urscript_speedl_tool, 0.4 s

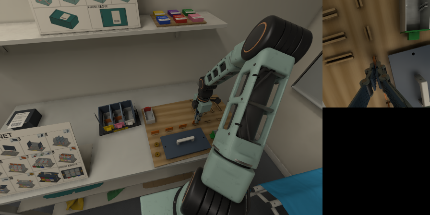R 219 679 525, 0 100 0, 25 0 -97, 2. Base. Head -12 47. Camera 740, 0 73 68, 100 0 0

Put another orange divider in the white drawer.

speedl(in_tool([-0.174, -0.068, -0.082, 0.01, 0.00, 0.19]), a=5)
rq_move(255)
set_base([0.000, 0.000, 0.000])
set_head([0.00, 0.00])
